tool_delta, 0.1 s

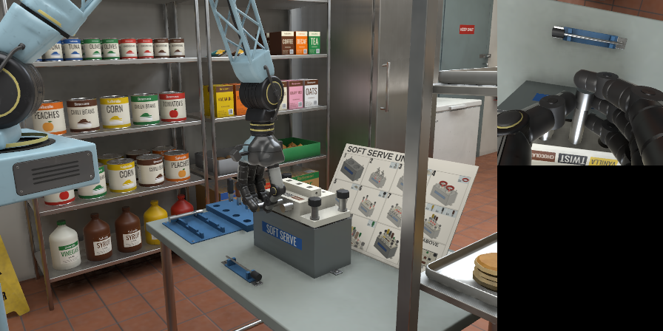R 25 353 1058, -1 100 -1, -65 0 76, 15, tips 0 -16 175, 30 2 173, 0 22 180, -30 17 178. Base. Camera 527, -1 23 97, 100 3 0

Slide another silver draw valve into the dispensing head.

R494499499500500500485t500522489i500500500m500476491r500483493
